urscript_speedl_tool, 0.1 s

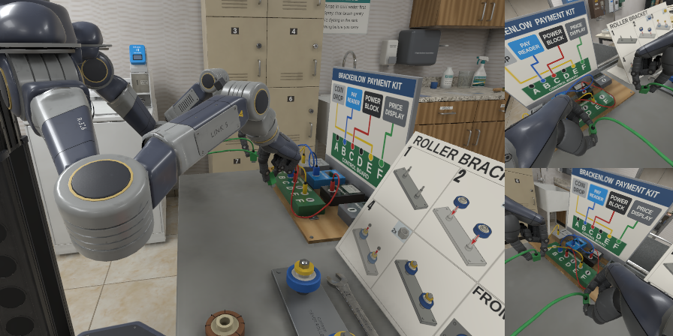R 43 276 707, -18 93 31, 87 0 49, 5, tips 7 32 124, 16 59 125, 6 45 63, -10 43 56, -22 42 51. L 5 277 871, 0 93 -37, -100 0 2, 6, tips 13 -32 125, 16 -60 126, 7 -45 63, -10 -43 56, -22 -42 51. Base. Camera 426, 0 35 94, 100 0 0

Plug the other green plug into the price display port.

speedl(in_tool([0.012, -0.007, -0.026, -0.20, 0.46, 0.26]), a=5) # right
rq_move(255) # right
set_thumb([0.000, 0.000, 0.000]) # right
set_index([0.000, 0.000, 0.000]) # right
set_middle([0.000, 0.000, 0.000]) # right
set_ring([0.000, 0.000, 0.000]) # right
set_little([0.000, 0.000, 0.000]) # right
speedl(in_tool([0.008, 0.004, -0.035, 0.19, 0.46, -0.48]), a=5) # left
rq_move(255) # left
set_thumb([0.000, 0.000, 0.000]) # left
set_index([0.000, 0.000, 0.000]) # left
set_middle([0.000, 0.000, 0.000]) # left
set_ring([0.000, 0.000, 0.000]) # left
set_little([0.000, 0.000, 0.000]) # left
set_base([0.000, 0.000, 0.00])
